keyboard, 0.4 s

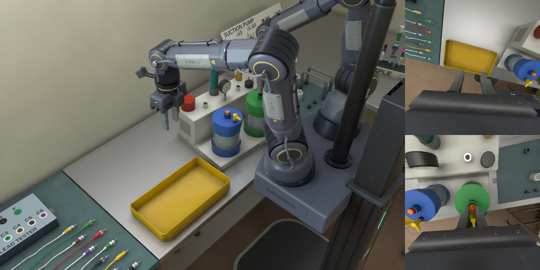R 219 892 1273, 0 100 0, 76 0 65, 15. L -95 797 956, 1 100 0, 56 0 83, 39. Base. Camera 1121, 0 66 75, 100 0 0

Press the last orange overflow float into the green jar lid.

R> f25 s2 x2
